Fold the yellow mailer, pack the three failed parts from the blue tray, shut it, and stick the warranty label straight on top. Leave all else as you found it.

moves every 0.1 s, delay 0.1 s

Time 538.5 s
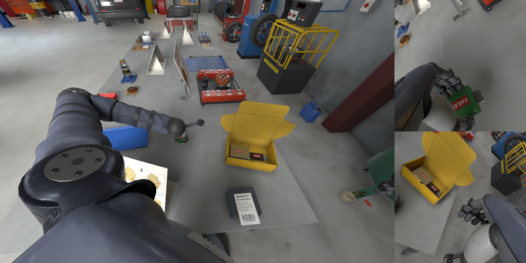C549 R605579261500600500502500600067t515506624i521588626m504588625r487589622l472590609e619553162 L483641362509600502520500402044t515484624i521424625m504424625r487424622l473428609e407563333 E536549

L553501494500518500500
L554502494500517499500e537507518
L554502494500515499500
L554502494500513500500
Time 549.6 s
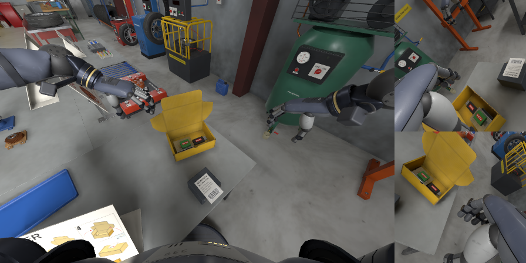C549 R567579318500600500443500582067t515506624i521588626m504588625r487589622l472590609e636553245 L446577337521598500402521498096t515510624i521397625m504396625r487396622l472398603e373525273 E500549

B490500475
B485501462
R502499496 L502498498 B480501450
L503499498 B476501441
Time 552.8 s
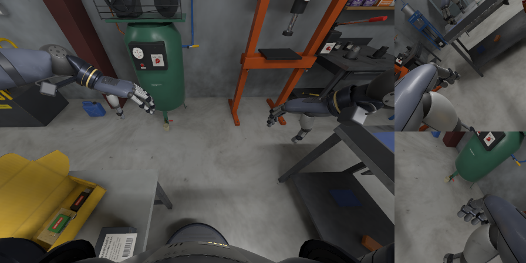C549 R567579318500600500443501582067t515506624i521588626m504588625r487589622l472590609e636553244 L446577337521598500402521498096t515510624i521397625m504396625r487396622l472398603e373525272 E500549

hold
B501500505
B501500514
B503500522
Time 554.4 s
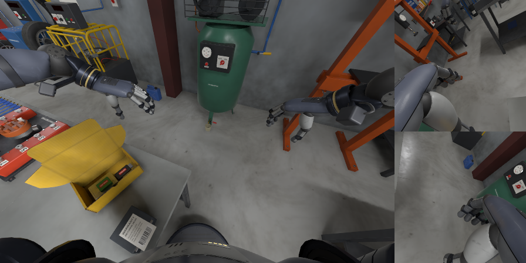C549 R567579318500600500443500582067t515506624i521588626m504588625r487589622l472590609e636553246 L445577337521598500402521497096t515510624i521397625m504396625r487396622l472398603e373525272 E500549

B512501583
B512501583
B512501582
B512501581
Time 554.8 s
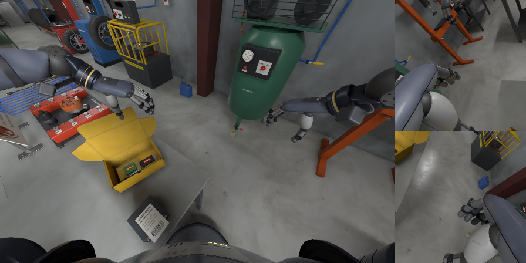C549 R566579318500600500443500582067t515506624i521588626m504588625r487589622l472590609e636553246 L445577337521598500402521497096t515510624i521397625m504396625r487396622l472398603e373525272 E500549

B512501579
B511501577
L500500500 B510501573
B510501569
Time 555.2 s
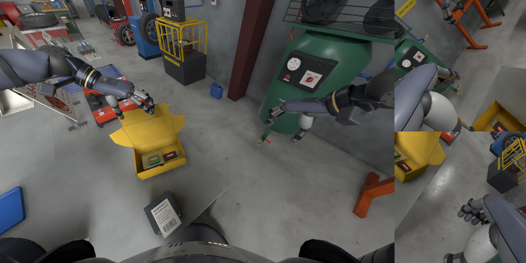C549 R566579318500600500443500582067t515506624i521588626m504588625r487589622l472590609e636553246 L445577337521598500402521497096t515510624i521397625m504396625r487396622l472398603e373525272 E500549

B509501564
B508501558
B508501552
R501499499 B507501546
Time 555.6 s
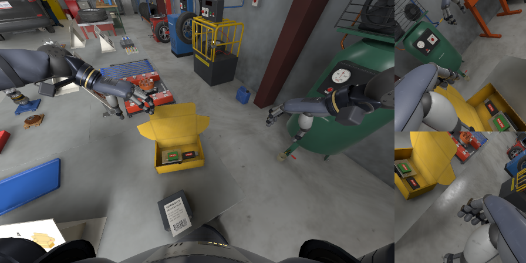C549 R566579318500600500443500582067t515506624i521588626m504588625r487589622l472590609e636553246 L445577337521598500402521497096t515510624i521397625m504396625r487396622l472398603e373525272 E500549

L501500500 B506500539
R501500499 B504500532
B503500525
L501499499 B502500517
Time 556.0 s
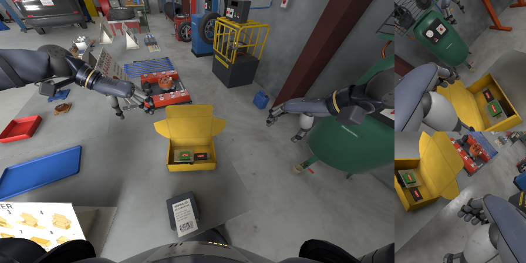C549 R567579318500600500443500582067t515506624i521588626m504588625r487589622l472590609e636553245 L445577337521598500402521497096t515510624i521397625m504396625r487396622l472398603e373525272 E500549

R501500499 L502499500500501500500 B501500509
hold
L501500500
hold
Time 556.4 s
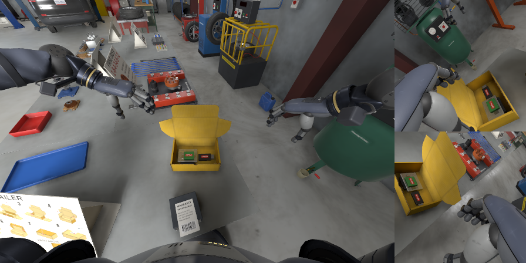C549 R567579318500600500443500582067t515506624i521588626m504588625r487589622l472590609e636553245 L446577337521598500402521498096t515510624i521397625m504396625r487396622l472398603e373525273 E500549

hold
hold
R500502500 L500502500
R500508500e500508500 L500508500e500508500
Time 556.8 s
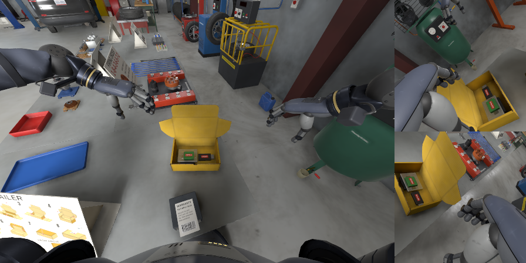C549 R567579318500600500443500582067t515506624i521588626m504588625r487589622l472590609e636553245 L446577337521598500402521498096t515510624i521397625m504396625r487396622l472398603e373525273 E500549

R500516500e500517501 L500516500e500517500
R500522500e500522500 L500522500e500522500
R500526500e500522498 L500526500e500523501
R500525500e500521498 L500525500e500522501
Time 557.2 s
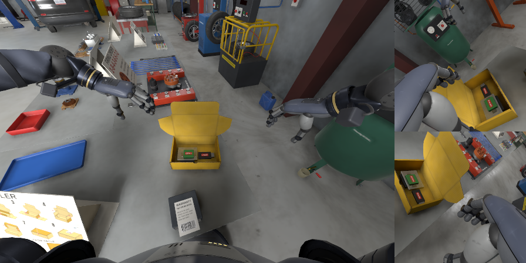C549 R567580318500600500443500582067t515506624i521588626m504588625r487589622l472590609e636553245 L446577337521598500402521498096t515510624i521397625m504396625r487396622l472398603e373525273 E500549

R500522500e500520499 L500522500e500521500
R500520500e500521500 L500520500e500521500
R500519500e500521500 L500520500e500521500
R500517500e500521501 L500517500e500520499
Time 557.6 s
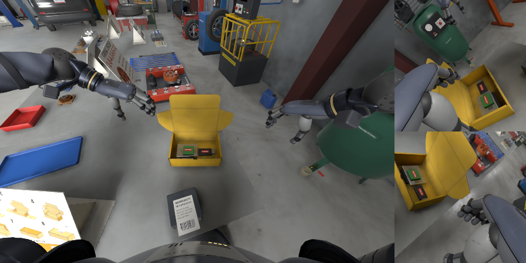C549 R567581318500600500443500582067t515506624i521588626m504588625r487589622l472590609e636553245 L446579337521598500402521498096t515510624i521397625m504396625r487396622l472398603e373526273 E500549

R500511500e500518502 L500511500e500516499
hold
hold
hold
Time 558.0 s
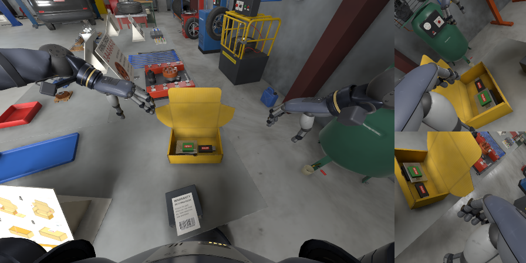C549 R567579318500600500443500582067t515506624i521588626m504588625r487589622l472590609e636553245 L446577337521598500402521498096t515510624i521397625m504396625r487396622l472398603e373525273 E500549

hold
hold
R482498514501506500500t500508500i500494500m500493500r500493500l500492500
R463496527502512501500t500513500i500489500m500488500r500488500l500487500
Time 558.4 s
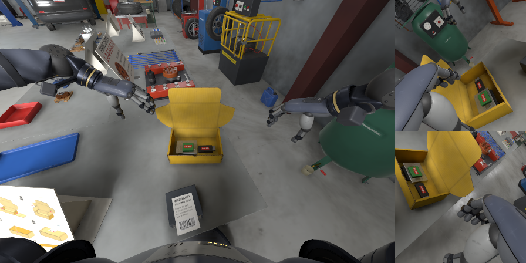C549 R566579319500600500445500583067t515506624i521588626m504588625r487589622l472590609e636553245 L446577338521598500402521498096t515510624i521397625m504396625r487396622l472398603e373525273 E500549

R455495533503514501500t500513500i500489500m500488500r500488500l500488500
R455494534504515501500t500511500i500488500m500488500r500488500l500488500 L499505502
R455494532504515501500t500509500i500488500m500489500r500489500l500494500e465502563 L502521502500500497500e496519505
R456494531504514501500t500499500i500499500m500501500r500494500l500496500 L504539504500501495500e494533509
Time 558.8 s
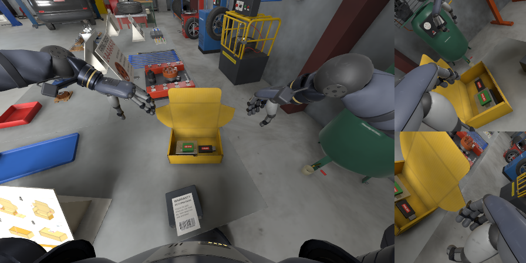C549 R547577333499600504463495593038t515521624i521574626m504573625r487573622l472574609e627558272 L446579338521598500402521498096t515510624i521397625m504396625r487396622l472398603e373525273 E500549

R456494532503514501500t501511498i500493499m500497500r500495500l500496500 L504549506500501493500
R456495533503514501500t500502500i500497500m500497500 L504550507500500493500
R456495533504514501500t500504500m500495500 L504550507500500494500
R458493532504514501500t500503500i500497500m500499500 L505549506501501494500
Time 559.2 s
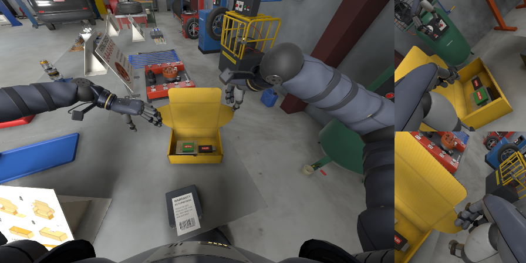C549 R529574348499600509484491598026t515527624i521567625m504568625r487567622l472569609e609557296 L449599340530595499405530499096t515510624i521397625m504396625r487396622l472398603e372538278 E500549

R466488533503512500500t502520494i499489496m500495498 L506549506501500493500
R475484536502509500500t500504499i500497499m500499500 L505549505500500493500
R487483536t500495501i500503500e477486511 L504547505500500494500
R497486532i500507502 L504543505501500496500
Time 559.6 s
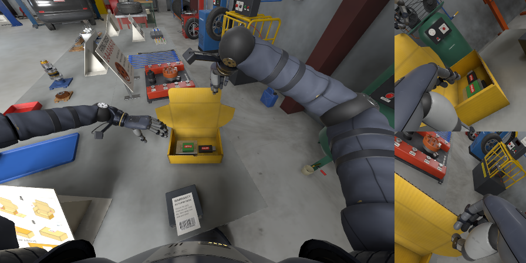C549 R515569363500599512500488599011t516537622i521561624m504565624r487567622l472569609e589553309 L451621343540592499408540500096t515510624i521397625m504396625r487396622l472398603e375551284 E500549

R502501520501500500500i500504501 L503535502501500498500
R502517508 L502527500
R502526502 L500519499
R501526500 L500512500
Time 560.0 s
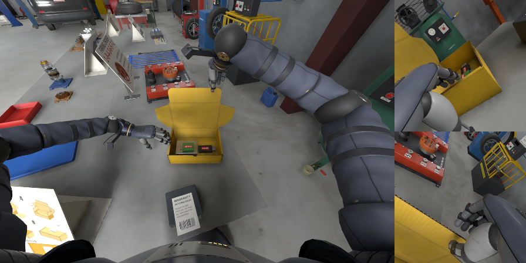C549 R515571371500599513500487599024t515527624i521566625m504566625r487567622l472569609e585552311 L452635344542591499409542500096t515510624i521397625m504396625r487396622l472398603e378561288 E500549

R500517500 L500507500
R500507500 Lm500503501
Li500503501
Rt500504500i500497500m500496500r500495500l500496500 Li500504501m500504501
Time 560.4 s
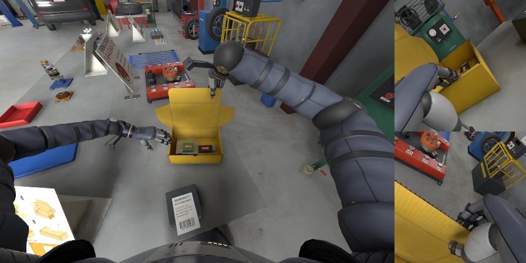C549 R515577371500599513500487599024t515527624i521566625m504566625r487567622l472569609e587557311 L452636344544590500410544500096t515510624i521394624m504394624r487396622l472398603e379563289 E500549

R501500501t500505500i500496500l500495500
Ri500496500m500495500r500494500l500495500 Li500505501m500505501
Rt500504500i500496500m500495500r500494500l500495500 Li500505502m500505502
Rt500503500i500496500m500495500r500494500l500495500 Lm500505502
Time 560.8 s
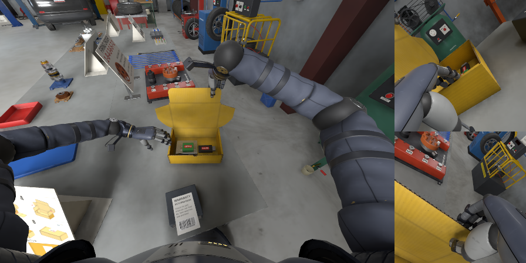C549 R515577371500599513500487599015t515532624i521562625m504562625r487561622l472564609e587557311 L452636344544590500410544500096t515509624i521395624m504395624r487396622l472398603e379563289 E500549

Rt499503500i500496500m500495500r500494500l501495500 L499505499i500506502m499506502
R500500501t499504500i500495500m500495500r500494500l501494500
Ri500495500m500495500r500495500l500495500 Li499506502
Rt500504500i500495500m500495500l500495500 Lm500506501
